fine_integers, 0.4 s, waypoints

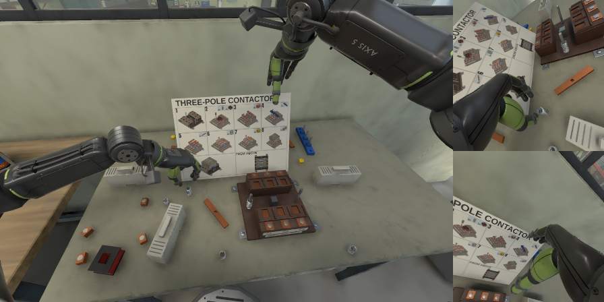R 580 -80 326, 0 0 -100, 100 0 0, 96, tips 15 -12 123, 21 106 124, 4 106 125, -13 107 122, -28 104 102. L 417 166 91, 0 0 -100, -65 76 0, 32, tips 15 -23 124, 23 -70 125, 6 -70 125, -9 -40 66, -22 -39 60. Base. Camera 105 10 535, 72 7 -70, 9 -100 0
57969,-7986,32562,-22208,-22214,47,9600,1492,-1204,12306,2112,10564,12424,394,10632,12533,-1256,10668,12163,-2816,10435,10223,41717,16649,9142,-10940,29447,-16,3183,1476,-2332,12436,2334,-7014,12497,626,-7016,12533,-947,-3972,6642,-2166,-3921,5988,0,0,0

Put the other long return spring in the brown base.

58035,-8058,32530,-22204,-22205,53,9600,1492,-1200,12307,2112,10562,12425,393,10631,12533,-1256,10666,12164,-2816,10434,10224,41782,17165,8347,-10864,29474,36,3147,1494,-2399,12428,2331,-7022,12495,620,-6992,12528,-945,-3965,6588,-2157,-3920,5997,1,0,0
